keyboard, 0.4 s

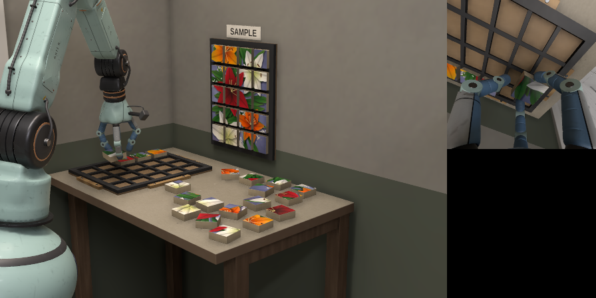R -296 460 1729, 1 99 14, -81 9 -58, 49, tips 0 -30 145, 31 15 146, -31 15 146. Base. Camera 542, 0 26 97, 100 1 0

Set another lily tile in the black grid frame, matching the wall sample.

> a35 f13 w75 i3 q4 l1 x15
